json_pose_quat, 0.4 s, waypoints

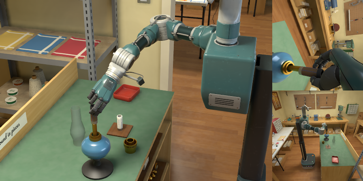R 511 90 290, 57 10 -81, -17 99 0, 21, tips 16 28 124, 24 63 125, 6 63 125, -10 41 60, -21 41 54. Base. Camera -16 1262 1084, 26 -83 -49, -96 -29 -1
{"arm": {"position": [0.511, 0.090, 0.290], "rotation": [0.304, -0.083, 0.949, 0.024], "gripper": 0.021, "thumb": [0.016, 0.028, 0.124], "index": [0.024, 0.063, 0.125], "middle": [0.006, 0.063, 0.125], "ring": [-0.010, 0.041, 0.060], "little": [-0.021, 0.041, 0.054]}, "base": [0.000, 0.000, 0.000]}

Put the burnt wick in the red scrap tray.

{"arm": {"position": [0.520, 0.011, 0.297], "rotation": [0.305, 0.002, 0.952, -0.006], "gripper": 0.006, "thumb": [0.016, 0.033, 0.123], "index": [0.024, 0.060, 0.124], "middle": [0.006, 0.060, 0.124], "little": [-0.021, 0.041, 0.053]}}
